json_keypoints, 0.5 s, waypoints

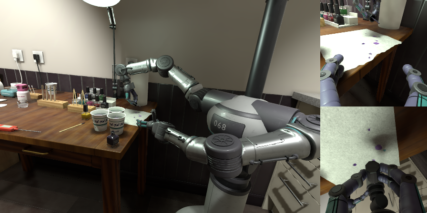R 203 -480 815, -23 29 -93, -92 -37 11, 12, tips 0 -12 96, 8 11 97, -8 10 96. L 211 -319 768, -15 -98 -16, -99 15 -1, 76, tips 0 44 96, 8 -43 97, -8 -44 97. Camera 557 241 1047, -57 -77 -30, -81 58 7
{"right": {"points": [231.0, -515.0, 926.5, 217.5, -474.1, 813.4, 188.5, -485.9, 817.0], "thumb": [0.0, -12.5, 96.2], "index": [7.6, 10.8, 96.7], "middle": [-7.6, 10.0, 96.0]}, "left": {"points": [229.0, -202.3, 787.6, 163.2, -311.8, 767.8, 258.5, -326.7, 768.4], "thumb": [0.0, 44.3, 96.5], "index": [7.6, -43.3, 97.4], "middle": [-7.6, -43.6, 97.0]}}

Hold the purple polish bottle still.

{"right": {"points": [283.5, -438.2, 974.4, 233.0, -445.4, 865.3, 219.5, -457.9, 874.3], "thumb": [0.0, 3.5, 88.2], "index": [7.6, -1.7, 91.4], "middle": [-7.6, -3.5, 90.1]}, "left": {"points": [264.8, -111.7, 822.3, 215.7, -227.1, 799.6, 301.6, -231.5, 799.2], "thumb": [0.0, 38.6, 96.1], "index": [7.6, -37.2, 96.5], "middle": [-7.6, -37.0, 96.6]}}
